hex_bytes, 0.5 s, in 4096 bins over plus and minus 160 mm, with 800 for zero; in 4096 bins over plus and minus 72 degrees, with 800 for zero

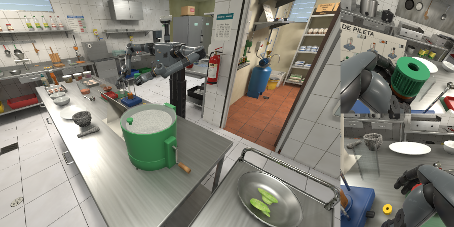R -531 528 1469, 32 83 -46, -82 1 -57, 68, tips 17 5 124, 27 89 125, 6 89 125, -13 40 67. L -282 383 1194, -68 58 46, 56 0 83, 49, tips 17 -13 123, 26 -79 125, 6 -77 125, -14 -43 56. Base. Camera 656, -2 51 86, 100 3 0

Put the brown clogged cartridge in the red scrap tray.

8F675BAE27F1A038164B380080080080080080080080080080080080078D7D574E800800800A56800800800800800800800800800800800800800800800
